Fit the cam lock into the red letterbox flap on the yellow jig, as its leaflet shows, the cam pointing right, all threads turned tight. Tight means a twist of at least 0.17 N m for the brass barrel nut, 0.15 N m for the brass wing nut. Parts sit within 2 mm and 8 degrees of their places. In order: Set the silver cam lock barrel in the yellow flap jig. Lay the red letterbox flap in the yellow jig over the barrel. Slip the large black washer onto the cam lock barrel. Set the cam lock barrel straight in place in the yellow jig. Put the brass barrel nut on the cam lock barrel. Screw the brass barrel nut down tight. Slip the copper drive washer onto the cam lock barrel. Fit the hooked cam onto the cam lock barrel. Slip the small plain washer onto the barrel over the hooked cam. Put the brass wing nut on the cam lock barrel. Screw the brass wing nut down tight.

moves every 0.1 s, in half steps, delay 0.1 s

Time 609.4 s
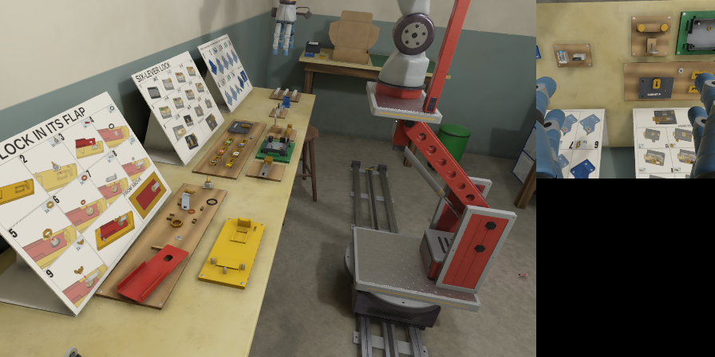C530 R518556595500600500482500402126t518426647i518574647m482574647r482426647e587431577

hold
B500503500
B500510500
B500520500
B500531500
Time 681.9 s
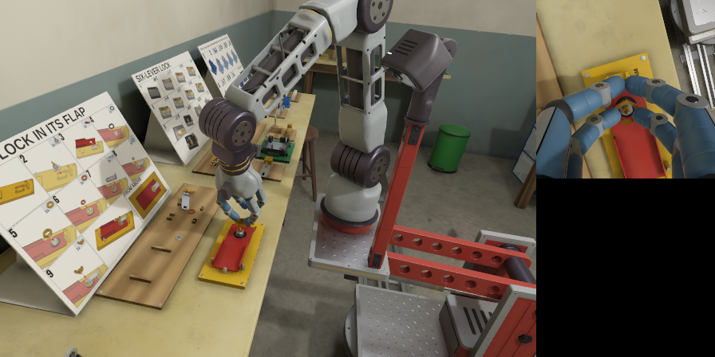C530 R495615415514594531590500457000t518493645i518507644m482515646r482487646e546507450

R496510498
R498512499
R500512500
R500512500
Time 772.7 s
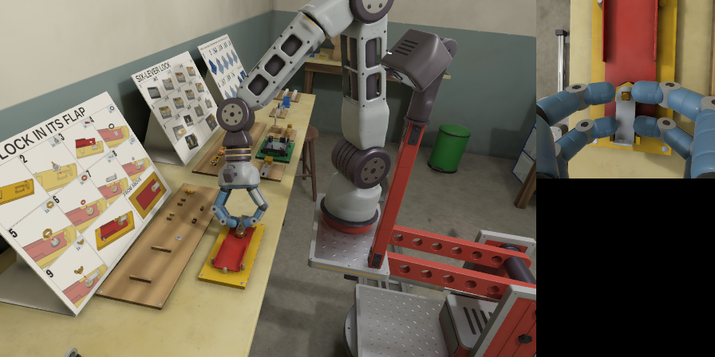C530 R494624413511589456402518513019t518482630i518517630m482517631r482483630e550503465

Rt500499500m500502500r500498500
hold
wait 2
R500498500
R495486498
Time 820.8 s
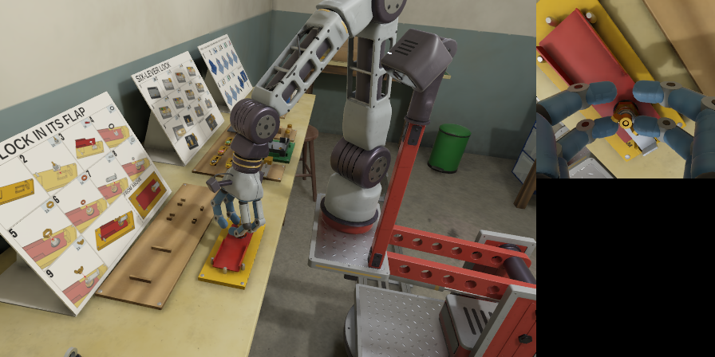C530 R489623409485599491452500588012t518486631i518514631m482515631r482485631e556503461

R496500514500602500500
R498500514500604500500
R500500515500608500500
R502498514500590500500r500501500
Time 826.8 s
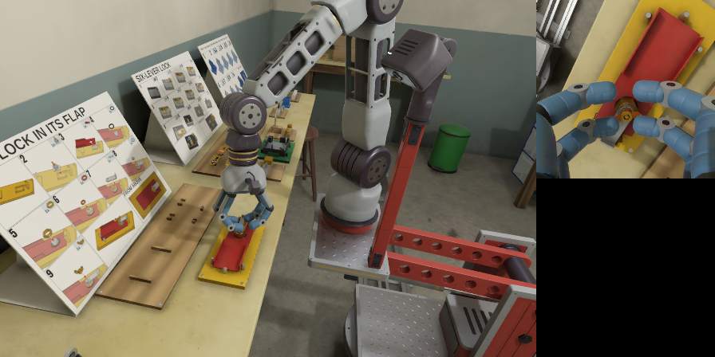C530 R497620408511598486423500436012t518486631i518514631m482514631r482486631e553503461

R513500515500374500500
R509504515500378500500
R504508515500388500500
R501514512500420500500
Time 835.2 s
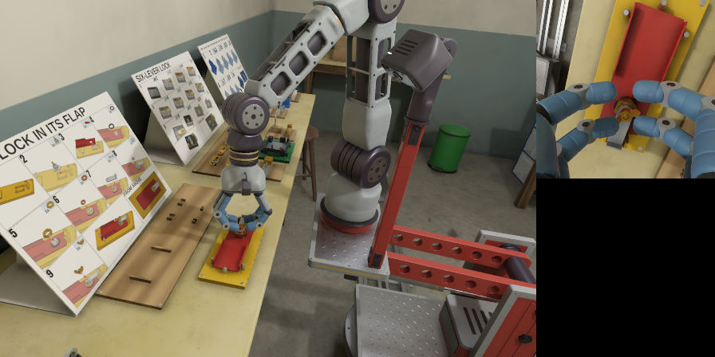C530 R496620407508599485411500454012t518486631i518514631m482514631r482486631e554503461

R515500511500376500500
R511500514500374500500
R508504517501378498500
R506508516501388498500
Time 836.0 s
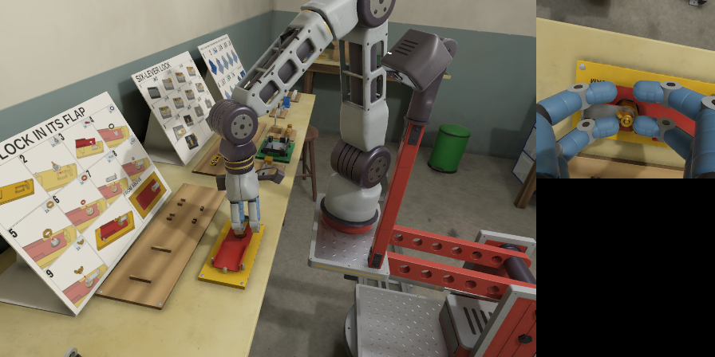C530 R498623412517598500502500400012t518486631i518514631m482514631r482486631e548505456

hold
hold
R501500498500508500500
R502500496500516500500
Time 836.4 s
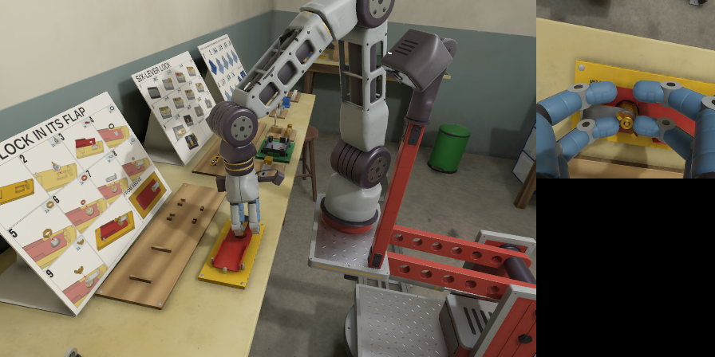C530 R498623412517598500500500400012t518486631i518514631m482514631r482486631e548505456

R500500496500526500500
R500500496500532500500
R500500496500536500500
R501498494500540500500
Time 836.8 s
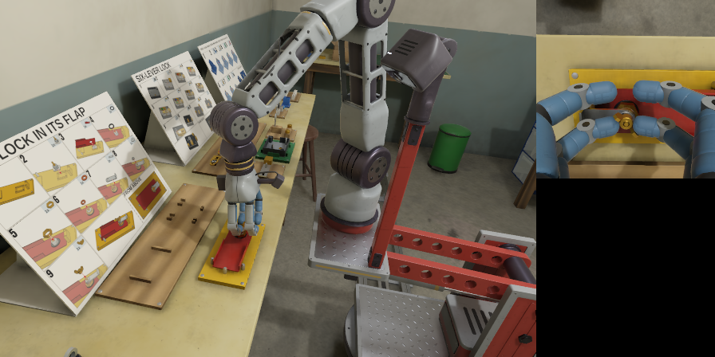C530 R498624411517598496479500402012t518486631i518514631m482514631r482486631e549505457

R498500495500542500500
R496500494500542500500
R496500494500540500500
R498500495500540500500
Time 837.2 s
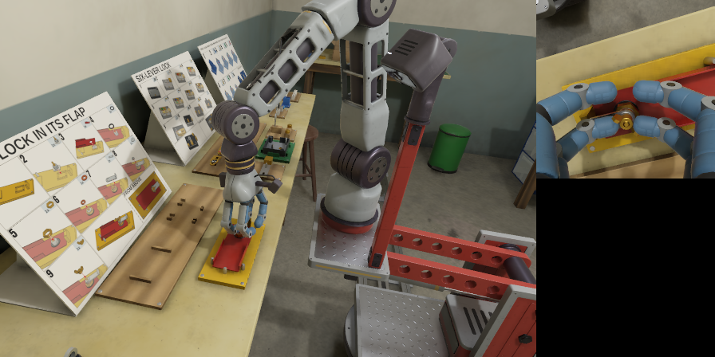C530 R498623409515599491449500414012t518486631i518514631m482515631r482485631e550505458

R497500497500540500500
R495500496500542500500
R495500496500542500500r500501500
R495500496500542500500
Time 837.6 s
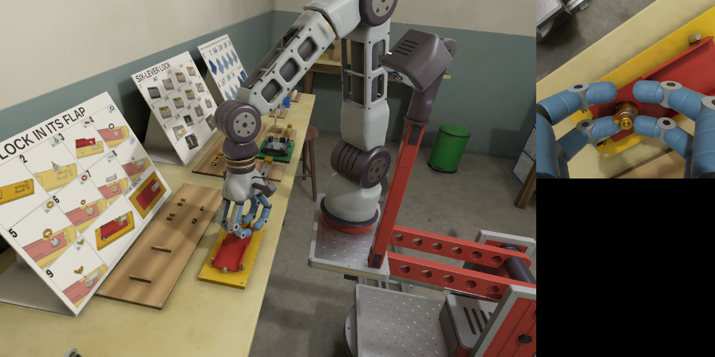C530 R497623408512599487426500432012t518486631i518514631m482515631r482485631e551504459

R495500496500540500500
R495500498500540500500
R495500498500540500500
R495500498500542500500
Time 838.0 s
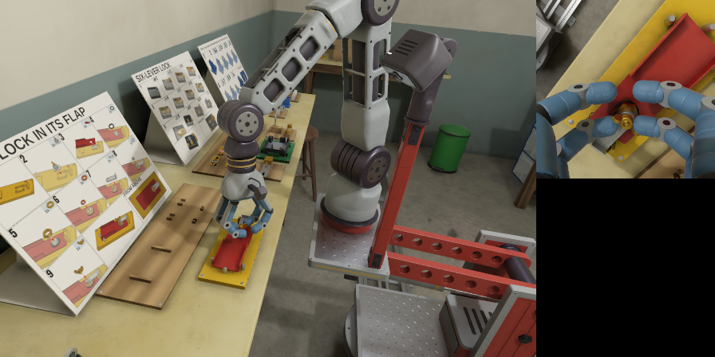C530 R496623407508599485412500453012t518486631i518514631m482515631r482485631e552504459

R495500498499542502500r500501499
R495500498499540502500
R494500499498540499500r500502499
R494500499498540499500
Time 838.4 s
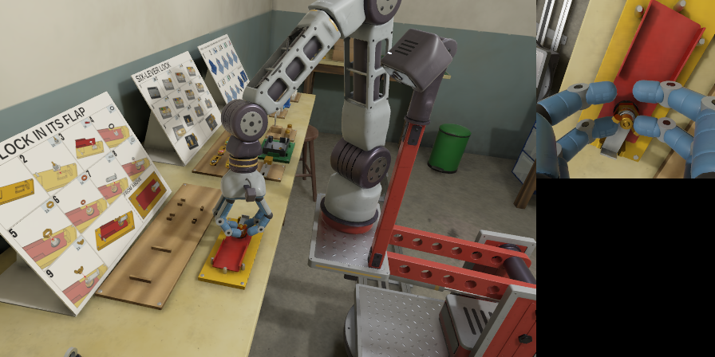C530 R494624407503598483402500480012t518486631i518514631m482515631r482485631e553503460

R494498499500542500500
R494498499500542500500
R494500499500540500500m500499499
R493500501500540500500
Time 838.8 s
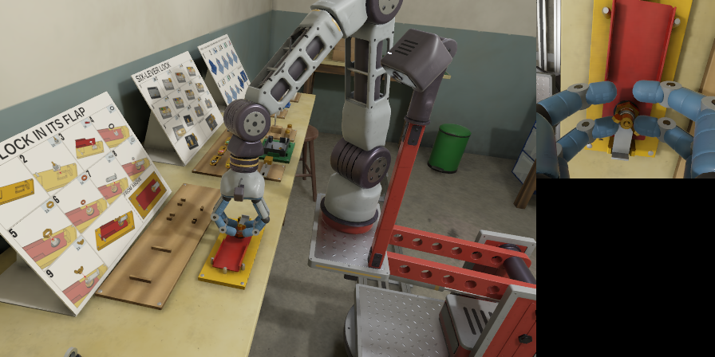C530 R493623407499598483400500509012t518486631i518514631m482515631r482485631e554503461

R495500502500540500500
R493500501500542500500
R495500502500542500500m500498499
R495500502500542500500
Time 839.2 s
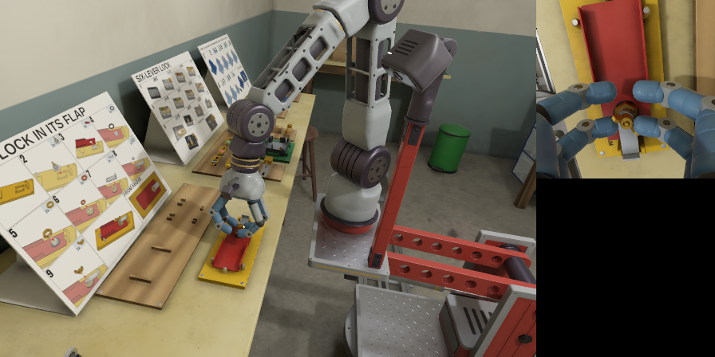C530 R491623407493598484409500540012t518486631i518514631m482515631r482485631e555503461

R495500502500540500500
R494500504500540500500r500502499
R496500505500536500500
R497500503500530500500
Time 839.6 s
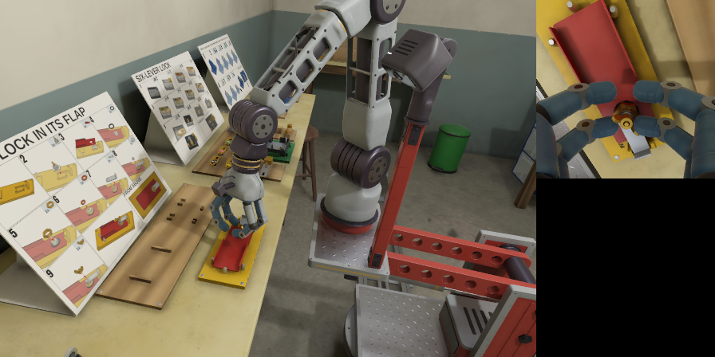C530 R490624408489598486422500563012t518486631i518514631m482515630r482485631e556503461

R497500501500526500500m500498500
R497500503500526500500
R497500503500528500500r500503499
R497500503500528500500m500498499
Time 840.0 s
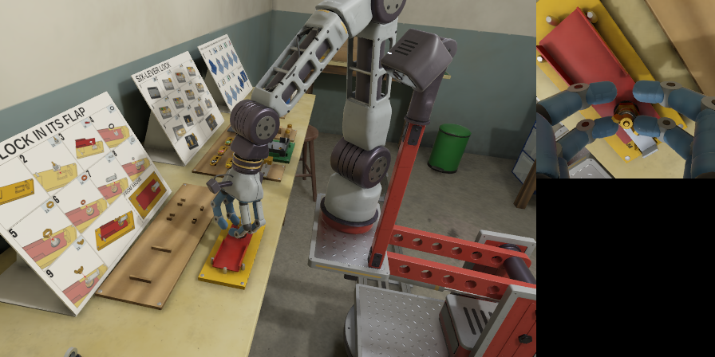C530 R490623408487599488434500575012t518486631i518514631m482515631r482485631e556503461

R497500503500528500500
R498500504500526500500
R498500504500526500500
R498500504500528500500r500503498
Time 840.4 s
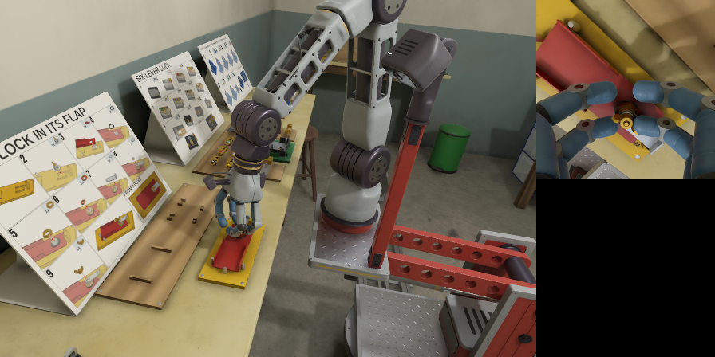C530 R489623409485599491449500586012t518486631i518514631m482515631r482485631e556503461

R498500504500528500500
R498500504502528501500
R498500504502528501500
R498500504500526500500r500504498
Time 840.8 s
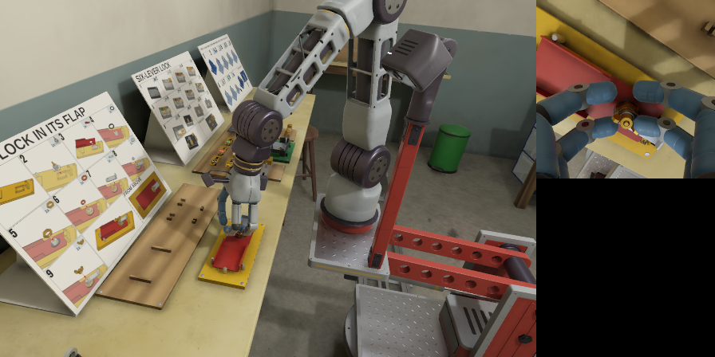C530 R489624410484599495469500595012t518486631i518514631m482515631r482485631e556503460

R498500504500526500500m500497498
R498500504500526500500
R499502502500522500500
R499500502500514500500
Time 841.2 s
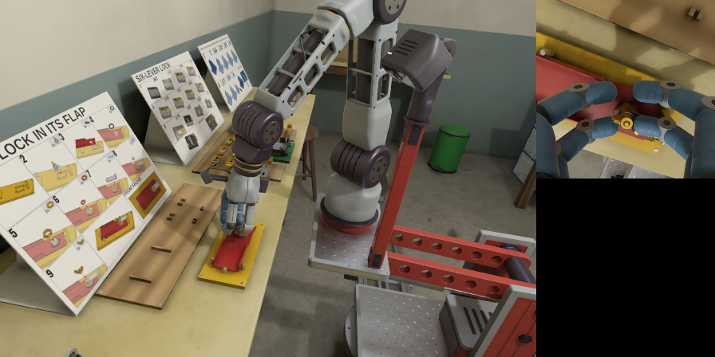C530 R489624411483599497483500598012t518486631i518514631m482515631r482485630e556503460

R499500502500510500500
R499500502499510502500
R499500502499510502500m500496499
R499500502500510500500
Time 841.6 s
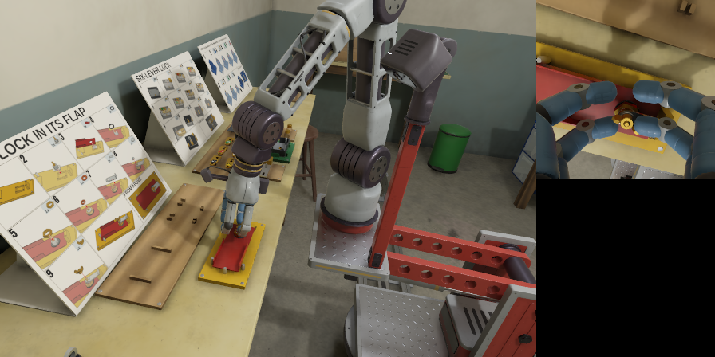C530 R489624411482598498489500599012t518486631i518514631m482515631r482485630e556503460

R499500502500510500500
R499500502500510500500m500496498
R499500502500510500500
R499502502500510500500
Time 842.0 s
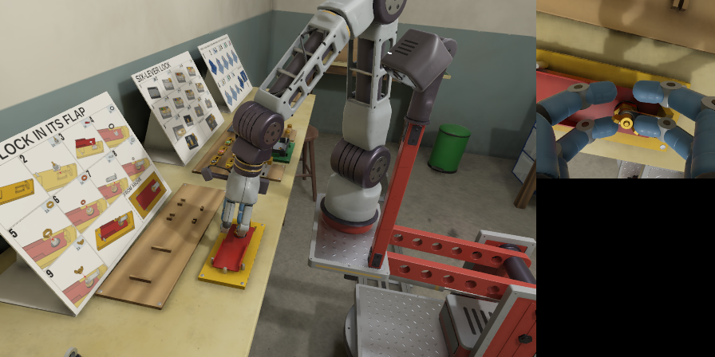C530 R488624411483598499495500600012t518486631i518514631m482515631r482485631e556503460

R499502502500510500500r500505499
R499500502500510500500
R499500502500510500500m500495498
R499502502500510500500
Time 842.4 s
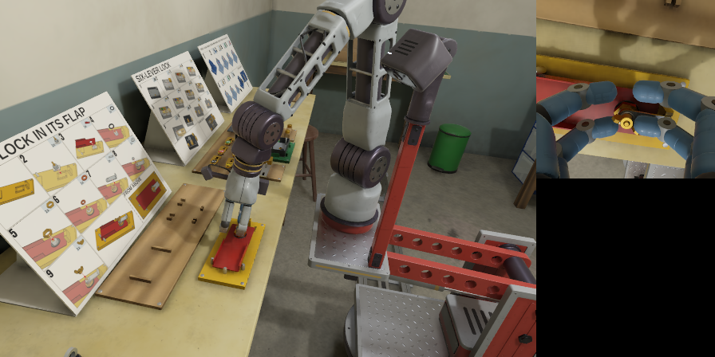C530 R488623412483599500502500600012t518486631i518514631m482515631r482485631e556503459

R499502502500510500500
R499502502500510500500r500505498
R501502503502510501500
R501502503502512501500
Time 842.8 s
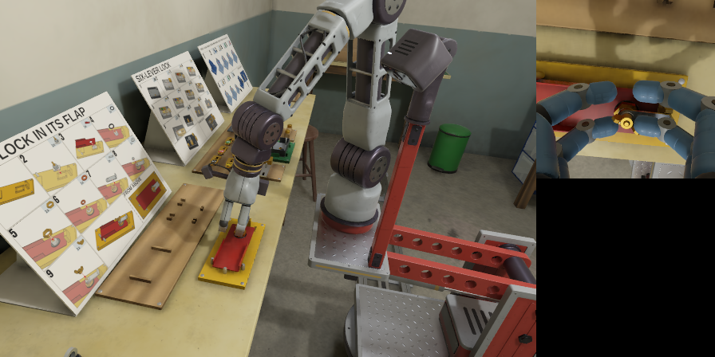C530 R489624412483599501508500600012t518486631i518514631m482515631r482485631e555503459

R501502503500518500500
R501502503500522500500
R501502503500520500500
R500500500500498500500m500494497
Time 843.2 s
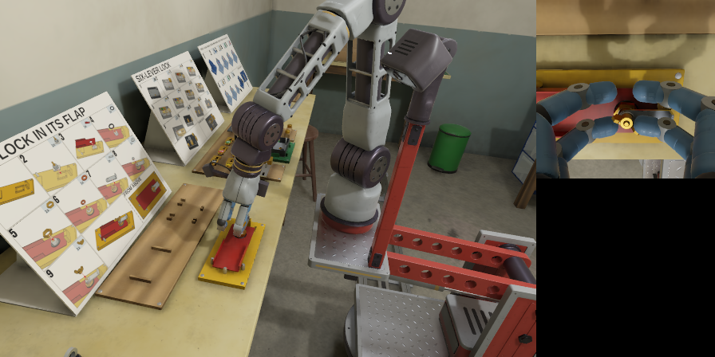C530 R489624413483599503520500598012t518486631i518514631m482515631r482485631e555503459

hold
hold
hold
hold
R501500498500488500500t500499500i500501500m500496497
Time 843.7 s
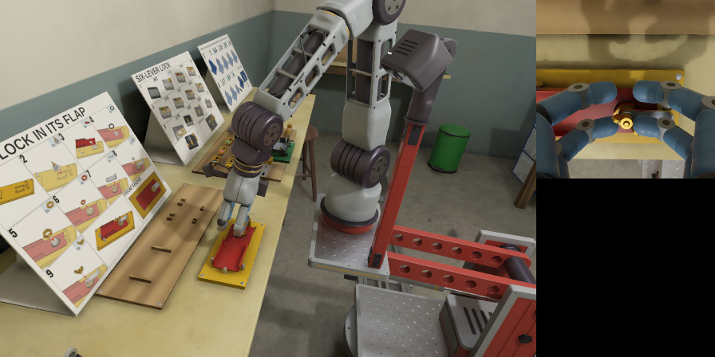C530 R489624412483599503515500599012t518486631i518514631m482514631r482485631e555503459

R500500496500474500500t500496500i500505500m500500498r500501498
R501500494500464500500t500492500i500508500m500505498r500495498
R501500494500464500500t500490500i500511500m500511499r500489499
R500498496500472500500t500489500i500511500m500516499r500485501
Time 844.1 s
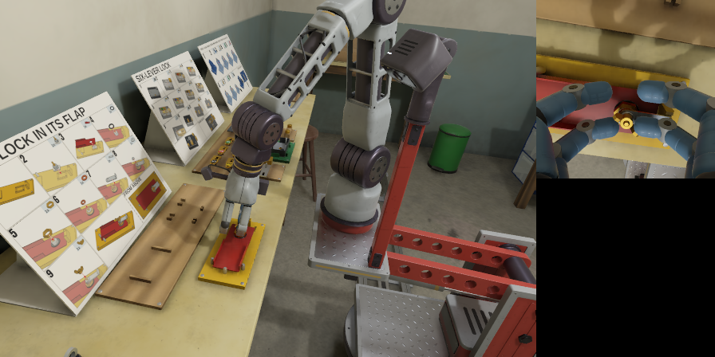C530 R489624411483599499494500600027t518478631i518521631m482518629r482482629e556503459

R499492497500482500500t500491501i500509500m500513502r500488502
R501472498500486500500m500507502r500492501
R502450501500488500500
R509432509
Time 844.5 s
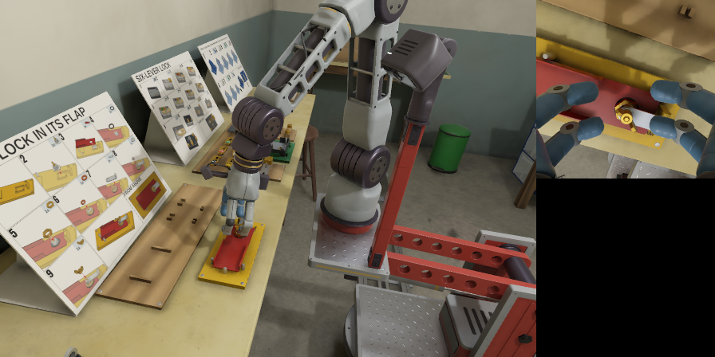C530 R489618411483599497482500598044t518469632i518530631m482530631r482470630e559502462

R519426517t500500499
R524432524
R523442526500500500500
R520458520
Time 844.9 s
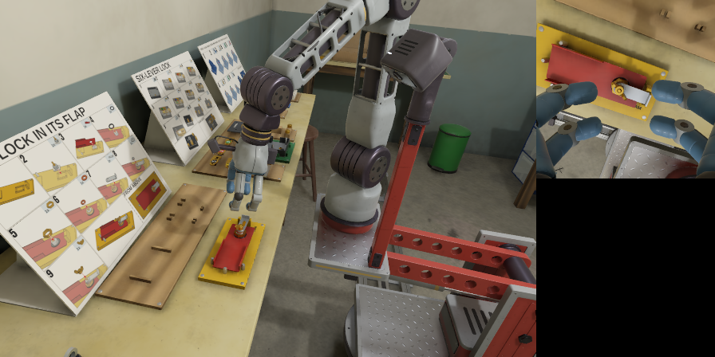C530 R494603416483599497481500598045t518469631i518530631m482530631r482469630e569501471

R516472514
hold
R503496503
hold
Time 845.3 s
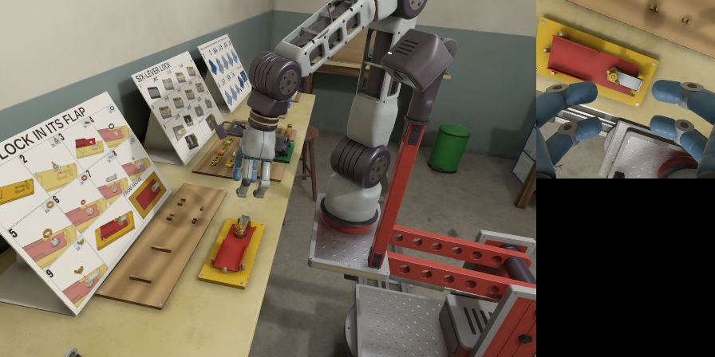C530 R495601417483599497481500598045t518469631i518530631m482530631r482469630e572501473

hold
hold
hold
hold
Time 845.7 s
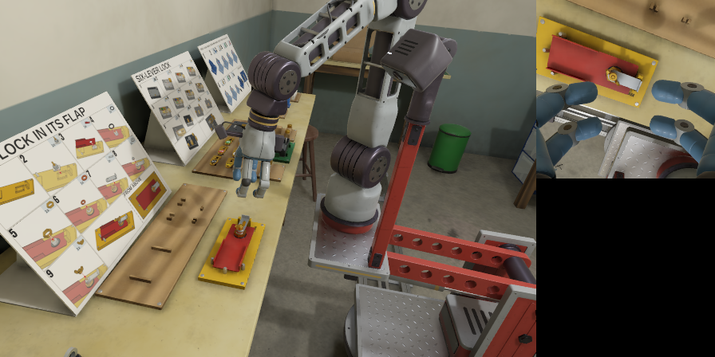C530 R495601417483599497481500598045t518469631i518530631m482530631r482469630e572501473

hold
hold
hold
hold
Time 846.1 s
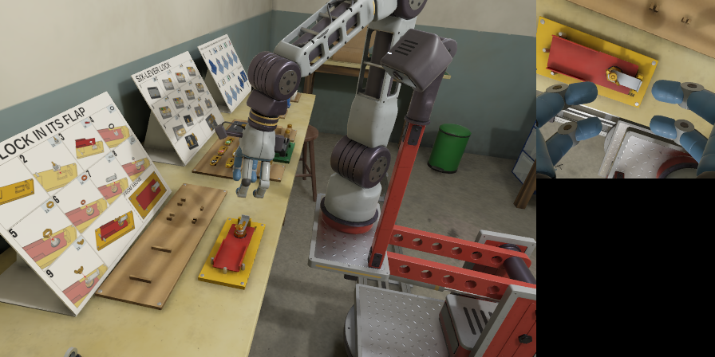C530 R495601417483599497481500598045t518469631i518530631m482530631r482469630e572501473

done
